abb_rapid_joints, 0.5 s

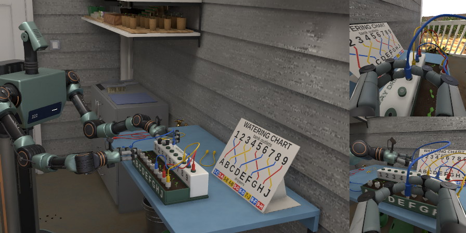R joints 43 9 61 92 -72 9, 714 -97 182, 39 92 0, 92 -39 10, 6, tips 0 -12 128, 12 9 130, -12 12 130. L joints 42 -12 72 13 -36 63, 823 74 190, 94 -29 -18, -31 -94 -10, 6, tips 0 13 129, 12 -9 130, -12 -11 130. Torso joints 659. Base. Camera 1648 -1548 842, -44 85 -28, 89 46 2
T_ROB_R: MoveAbsJ [43.0,8.6,60.8,91.8,-72.0,9.1], vmax, fine, tool0;
T_ROB_R: g_MoveTo 5.9;
T_ROB_R: Set_thumb [0.0,-12.3,128.5];
T_ROB_R: Set_index [11.5,9.5,129.9];
T_ROB_R: Set_middle [-11.5,11.9,130.0];
T_ROB_L: MoveAbsJ [41.5,-12.2,71.8,12.6,-36.0,63.2], vmax, fine, tool0;
T_ROB_L: g_MoveTo 5.9;
T_ROB_L: Set_thumb [0.0,13.1,128.6];
T_ROB_L: Set_index [11.5,-9.1,130.0];
T_ROB_L: Set_middle [-11.5,-10.7,130.3];
Set_torso [658.6];
Set_base [0.0,0.0,0.0];

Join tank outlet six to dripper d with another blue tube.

T_ROB_R: MoveAbsJ [42.6,8.3,54.5,93.6,-72.1,2.1], vmax, fine, tool0;
T_ROB_R: g_MoveTo 0.0;
T_ROB_R: Set_thumb [0.0,-1.0,121.5];
T_ROB_R: Set_index [11.5,0.2,124.6];
T_ROB_R: Set_middle [-11.5,1.6,124.7];
T_ROB_L: MoveAbsJ [49.7,-11.5,53.6,16.2,-25.9,60.6], vmax, fine, tool0;
T_ROB_L: g_MoveTo 0.0;
T_ROB_L: Set_thumb [0.0,0.1,120.5];
T_ROB_L: Set_index [11.5,1.7,123.8];
T_ROB_L: Set_middle [-11.5,0.8,123.9];
Set_base [-0.2,0.2,0.0];
